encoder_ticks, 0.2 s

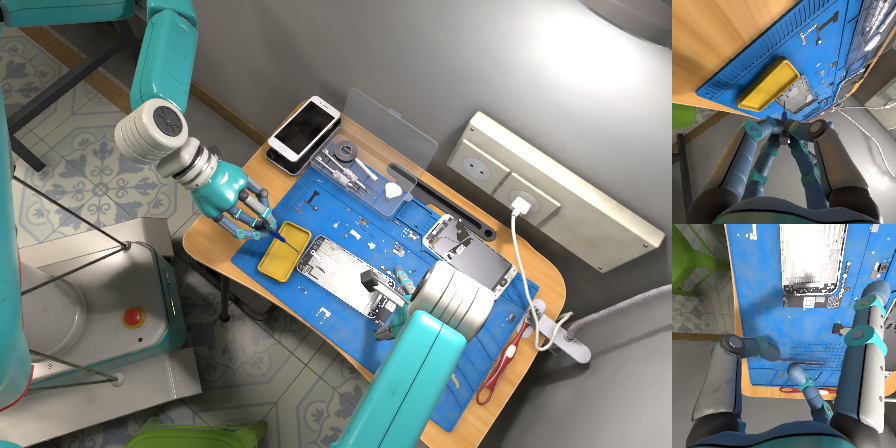R joints 104 59 -77 76 94 -85 48, 640 -271 80, 0 0 -100, 99 -14 0, 16, tips 0 -15 111, 93 0 111, 0 14 111, -95 0 110. L joints 91 34 -69 124 -146 76 158, 480 -54 92, 51 -50 -70, 67 74 -5, 4, tips 0 9 123, 8 0 123, 0 -9 123, -10 0 123. Torso joints 44. Base. Camera 474 -329 785, 15 33 -93, 95 -30 5
3233,2721,1169,2915,3119,1085,2596,16,0,-15,111,93,0,111,0,14,111,-95,0,110,3086,2440,1260,3458,391,2915,3844,4,0,9,123,8,0,123,0,-9,123,-10,0,123,44,0,0,2048

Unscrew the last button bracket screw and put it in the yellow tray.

3233,2721,1169,2915,3119,1085,2596,16,0,-15,111,96,0,108,0,15,111,-96,0,108,3103,2431,1268,3433,432,2919,3829,0,0,1,118,-4,2,116,1,4,116,3,2,117,44,0,0,2048
